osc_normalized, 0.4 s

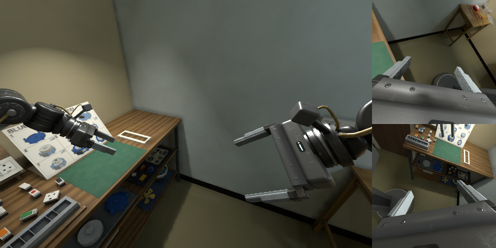R 376 -86 384, 21 73 -65, 91 10 40, 110. L 533 353 278, 31 -67 -67, -80 -57 20, 110. Base. Camera 138 11 613, 86 12 -49, 14 -99 0

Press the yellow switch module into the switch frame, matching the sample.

[0.000, 0.000, 0.000, 0.000, 0.000, 0.000, -1.00, 0.000, 0.003, -0.002, 0.000, 0.000, 0.000, -1.00, 0.515, 0.056, 0.362]
